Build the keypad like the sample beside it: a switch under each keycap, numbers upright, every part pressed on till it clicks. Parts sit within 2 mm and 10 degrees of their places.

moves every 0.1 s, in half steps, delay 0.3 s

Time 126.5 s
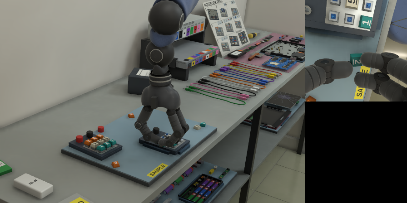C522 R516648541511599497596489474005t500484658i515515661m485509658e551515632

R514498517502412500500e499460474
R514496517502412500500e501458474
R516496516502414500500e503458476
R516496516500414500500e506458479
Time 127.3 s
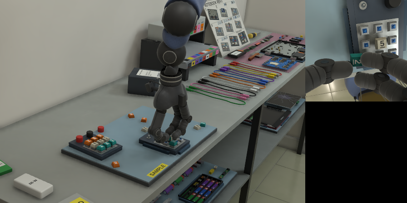C522 R522648549506599509553489584005t500484658i515515661m485509658e552496621

R516498518502414500500e514466497
R516498516500414500500e516464498
R516500518500412500500
R514500519502412500500
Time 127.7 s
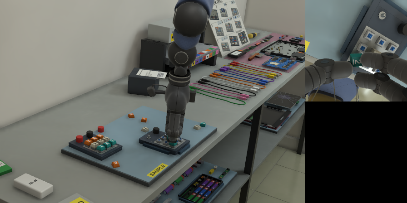C522 R524648553499599511493489599005t500484658i515515661m485509658e554489619

R514502517502418500500
R514502515500430498500t500503499i500494496
R509504511500446498500
R507508505500462500500e503500508
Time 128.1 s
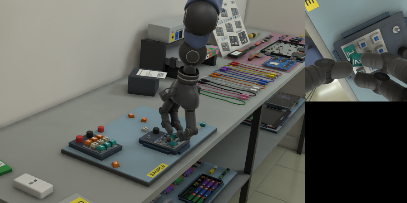C522 R527649558492599509437488577005t500484658i515515661m485509658e557482620

R504510502500478500500e500500502
R502504500500490500500e500502502
Re500506504
hold
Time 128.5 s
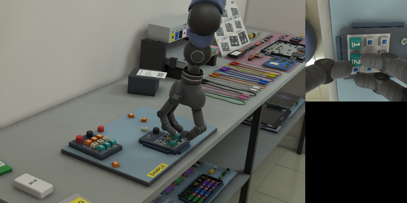C522 R529651560491599506417489554006t500483659i515514660m485509658e558481622

hold
R500500498500504500500
R500502498500510500500
R500504500500510500500
